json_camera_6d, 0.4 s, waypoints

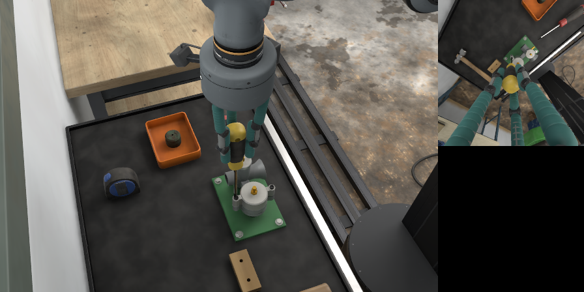R 27 2 726, 1 62 79, -26 -76 60, 31. Base. Camera 1775, -2 -62 -78
{"arm": {"position": [0.027, 0.002, 0.726], "rotation": [-0.966, 0.212, -0.150, -0.259, -0.757, 0.600], "gripper": 0.031}, "base": [0.000, 0.000, 0.000]}

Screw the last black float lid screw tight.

{"arm": {"position": [0.029, 0.000, 0.724], "rotation": [-0.411, 0.715, -0.565, -0.911, -0.316, 0.263], "gripper": 0.000}, "base": [0.000, 0.000, 0.000]}
